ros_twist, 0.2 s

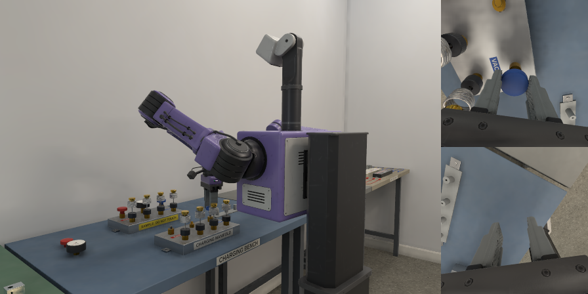R 378 -344 181, 0 0 -100, -73 -68 0, 38. L 392 40 93, 0 0 -100, 96 -28 0, 38. Base. Camera -563 855 405, 74 -67 -6, -67 -74 0

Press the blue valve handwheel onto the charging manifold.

right_twist: {linear: {x: 0.000, y: 0.000, z: 0.000}, angular: {x: 0.00, y: 0.00, z: 0.00}}
right_gripper: {position: 0.038}
left_twist: {linear: {x: -0.001, y: 0.000, z: -0.023}, angular: {x: 0.00, y: 0.00, z: 0.00}}
left_gripper: {position: 0.028}
cmd_vel: {linear: {x: 0.000, y: 0.000}, angular: {z: 0.00}}
